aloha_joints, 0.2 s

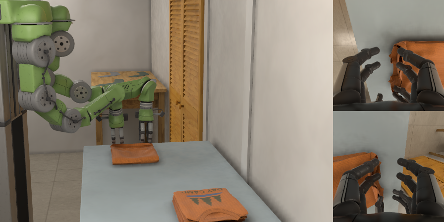R joints -58 1 38 69 160 106 106, 310 276 834, -2 41 -91, -16 90 40, 37, tips 19 -27 147, 18 26 147, -18 26 146, -18 -26 147. L joints 18 -29 83 44 139 125 -142, 438 302 821, -3 -6 -100, 17 -98 5, 37, tips 19 26 147, 18 -27 147, -18 -26 146, -18 27 147. Torso joints 696. Base. Camera 581 -1880 1425, -2 98 -21, 100 2 0
[0.312, -0.510, 1.457, 0.763, 2.418, 2.186, -2.471, 0.29, 0.019, 0.026, 0.147, 0.018, -0.027, 0.147, -0.018, -0.026, 0.146, -0.018, 0.027, 0.147, -1.007, 0.016, 0.661, 1.205, 2.789, 1.858, 1.857, 0.29, 0.019, -0.027, 0.147, 0.018, 0.026, 0.147, -0.018, 0.026, 0.146, -0.018, -0.026, 0.147, 0.696, 0.000, 0.000, 0.000]

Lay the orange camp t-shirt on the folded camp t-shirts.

[0.330, -0.508, 1.459, 0.759, 2.416, 2.185, -2.490, 0.29, 0.019, 0.027, 0.146, 0.018, -0.027, 0.147, -0.018, -0.027, 0.146, -0.018, 0.026, 0.147, -1.020, 0.040, 0.652, 1.186, 2.786, 1.849, 1.870, 0.29, 0.019, -0.027, 0.147, 0.018, 0.027, 0.147, -0.018, 0.026, 0.146, -0.018, -0.026, 0.147, 0.696, 0.000, 0.000, 0.000]
